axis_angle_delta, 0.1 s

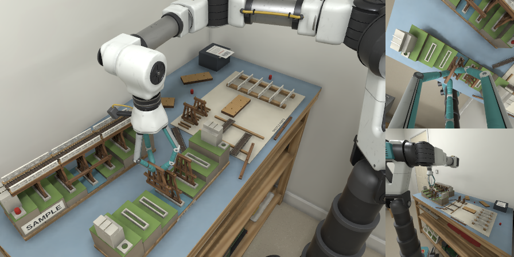R 544 -93 195, 0 -1 -100, -67 -74 1, 18, tips 0 -6 199, 17 10 199, -17 10 199. Base. Camera 500 481 817, -7 -75 -66, -100 9 0

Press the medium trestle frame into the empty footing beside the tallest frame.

position: 0.1 0.4 -3.4; rotation: 0.50 -0.86 0.04 0.4; gripper: 0.3; thumb: 0.0 1.1 -0.4; index: -0.4 -0.9 -0.2; middle: 0.4 -0.9 -0.2
base: 0.0 0.0 0.0
